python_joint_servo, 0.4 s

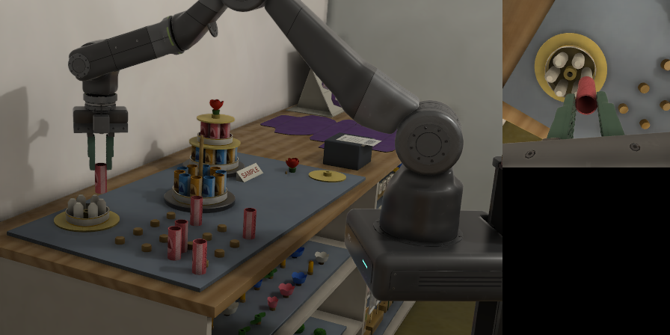R joints 19 61 50 0 69 63, 676 -277 139, 0 0 -100, -99 -15 0, 24. Torso joints 474. Base. Camera 524 1281 595, -11 -95 -28, -99 9 5
arm.servo_j([0.327, 1.062, 0.869, 0.003, 1.208, 1.093])
arm.gripper.move(0.024)
torso.move(0.474)
base.move(0.000, 0.000, 0.000)

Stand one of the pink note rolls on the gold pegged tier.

arm.servo_j([0.328, 1.115, 0.889, 0.003, 1.135, 1.093])
arm.gripper.move(0.021)
